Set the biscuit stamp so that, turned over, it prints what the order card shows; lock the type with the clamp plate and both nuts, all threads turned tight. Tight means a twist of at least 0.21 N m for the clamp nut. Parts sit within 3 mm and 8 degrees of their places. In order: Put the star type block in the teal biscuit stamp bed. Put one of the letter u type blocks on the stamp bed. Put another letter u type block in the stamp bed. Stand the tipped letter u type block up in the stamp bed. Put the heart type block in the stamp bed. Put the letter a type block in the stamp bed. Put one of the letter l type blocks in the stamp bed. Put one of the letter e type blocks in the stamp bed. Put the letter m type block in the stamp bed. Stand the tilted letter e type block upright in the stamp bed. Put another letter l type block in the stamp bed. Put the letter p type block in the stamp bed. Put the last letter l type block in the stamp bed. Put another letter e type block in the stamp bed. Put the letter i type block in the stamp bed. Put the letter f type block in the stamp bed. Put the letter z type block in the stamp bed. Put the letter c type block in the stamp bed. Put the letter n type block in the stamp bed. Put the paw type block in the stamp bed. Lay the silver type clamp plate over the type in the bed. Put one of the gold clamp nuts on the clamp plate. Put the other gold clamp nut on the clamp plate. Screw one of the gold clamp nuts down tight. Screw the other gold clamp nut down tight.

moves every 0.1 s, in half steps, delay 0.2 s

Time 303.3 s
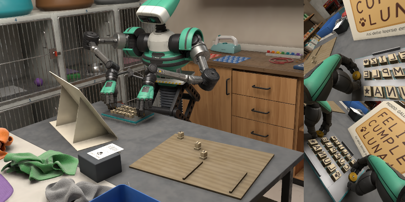C519 R436661706506600494476495403022t516529624i524565625m506565626r490540566l479539559e398587802 L477662675493600497524504597021t515471625i525435626m506436625r490460566l479461560e565637725

Rt503525489i498492495m499489493r500500497 Lt502477490i497514495m500506495l501500497
Rt503529488i498487495m499485493r500500497l501500497 Lt502481493i498513496m500506497r500500497
R500498500500504500500t502526490i498486496m499484494r500500497 Lt503481493i498514495r500500497l501499497
R500496500500522500500t501520493i499489497m500486495r500500497l501501498 Lm500506498
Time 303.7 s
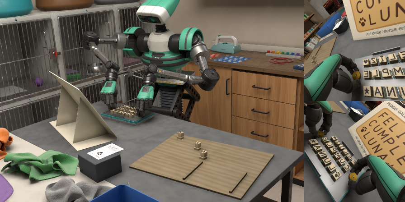C519 R436661706506600494476496403019t516532623i523564624m506566625r490540564l479539558e398587802 L477663675493600497524504597019t515469624i524435626m506436624r490460563l479461557e565637726

R500498500500540500500t502524491i499488497m500485495r500500497l500500498 Lr500500497
R500498502500550500500t503528489i499487496m500483493r500500497l500500498e524492471 Lr500500497l500500498
R500498502500550500500t505529487m499482492l500500498
R500498500500548502500m499481491r500501497l500501498 Lr500499498l500500498
